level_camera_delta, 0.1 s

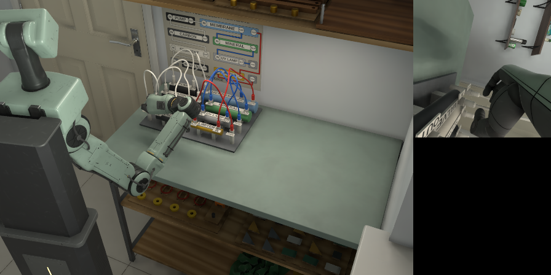R -253 1126 1554, -10 44 89, -99 -6 -8, 19, tips 22 30 129, 23 83 130, 8 53 89, -14 48 80. Base. Camera 1249, -3 65 76, 100 4 0

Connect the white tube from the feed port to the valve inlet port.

R501487477499503499501t500499500i500500500m500500500r501500500
